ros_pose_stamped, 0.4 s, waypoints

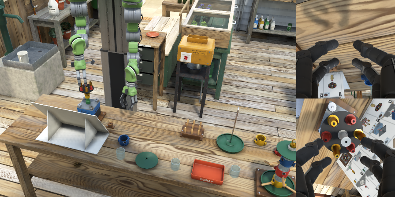R 524 8 294, 14 8 -99, 86 49 17, 62, tips 19 -44 148, 18 34 149, -18 35 147, -18 -35 146. L 440 278 101, 22 -6 -97, 25 97 0, 24, tips 18 20 147, 18 -20 146, -18 -20 146, -18 20 147. Base. Camera 1894 823 1270, -78 -22 -58, -28 96 1
right_pose: {position: {x: 0.5237, y: 0.0084, z: 0.2940}, orientation: {x: 0.499, y: 0.862, z: 0.072, w: 0.042}}
right_gripper: {position: 0.0622}
right_thumb: {thumb_x: 0.0186, thumb_y: -0.0443, thumb_z: 0.1484}
right_index: {index_x: 0.0184, index_y: 0.0339, index_z: 0.1485}
right_middle: {middle_x: -0.0184, middle_y: 0.0349, middle_z: 0.1465}
right_ring: {ring_x: -0.0184, ring_y: -0.0349, ring_z: 0.1465}
left_pose: {position: {x: 0.4403, y: 0.2775, z: 0.1008}, orientation: {x: 0.128, y: 0.985, z: -0.015, w: 0.112}}
left_gripper: {position: 0.0240}
left_thumb: {thumb_x: 0.0184, thumb_y: 0.0199, thumb_z: 0.1465}
left_index: {index_x: 0.0184, index_y: -0.0200, index_z: 0.1463}
left_middle: {middle_x: -0.0184, middle_y: -0.0197, middle_z: 0.1464}
left_ring: {ring_x: -0.0184, ring_y: 0.0198, ring_z: 0.1466}
base: {forward: 0.0000, left: 0.0000, turn_left: 0.000}

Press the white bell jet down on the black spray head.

right_pose: {position: {x: 0.5233, y: 0.0093, z: 0.3050}, orientation: {x: 0.499, y: 0.862, z: 0.071, w: 0.043}}
right_gripper: {position: 0.0544}
right_thumb: {thumb_x: 0.0185, thumb_y: -0.0351, thumb_z: 0.1467}
right_index: {index_x: 0.0184, index_y: 0.0354, index_z: 0.1464}
right_middle: {middle_x: -0.0184, middle_y: 0.0353, middle_z: 0.1466}
right_ring: {ring_x: -0.0184, ring_y: -0.0352, ring_z: 0.1465}
left_pose: {position: {x: 0.4403, y: 0.2777, z: 0.1002}, orientation: {x: 0.128, y: 0.985, z: -0.015, w: 0.112}}
left_gripper: {position: 0.0238}
left_thumb: {thumb_x: 0.0184, thumb_y: 0.0200, thumb_z: 0.1465}
left_index: {index_x: 0.0184, index_y: -0.0201, index_z: 0.1462}
left_middle: {middle_x: -0.0184, middle_y: -0.0195, middle_z: 0.1467}
left_ring: {ring_x: -0.0184, ring_y: 0.0194, ring_z: 0.1467}
base: {forward: 0.0001, left: 0.0000, turn_left: 0.000}
